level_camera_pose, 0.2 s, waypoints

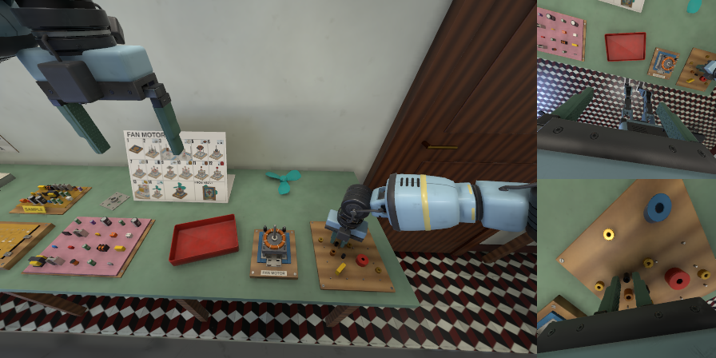R 238 571 313, 1 100 0, 89 -1 -45, 22. L -201 145 239, 0 100 0, 100 0 -3, 110. Base. Head 2 42. Camera 608, 0 67 74, 100 0 0
R560643328501600500589499455022 L450536310500600500600500497110 B500500500 E500500

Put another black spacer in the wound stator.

hold
